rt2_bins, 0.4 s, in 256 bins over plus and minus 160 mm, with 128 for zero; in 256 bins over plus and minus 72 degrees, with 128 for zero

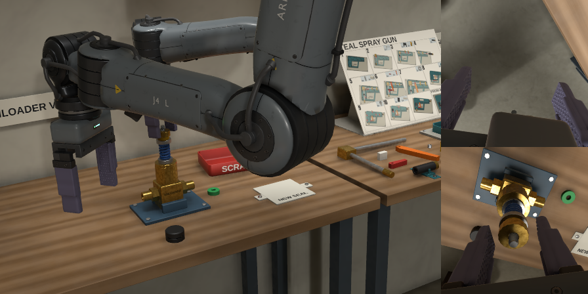R 508 -308 1044, -5 2 -100, -23 -97 0, 48. L 440 90 1072, 0 0 -100, 0 -100 0, 94. Base. Camera -50 794 1421, 34 -88 -33, -94 -34 -5

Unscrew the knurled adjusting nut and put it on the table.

0 128 128 127 128 129 129 254 128 128 128 128 128 128 0 128 128 128
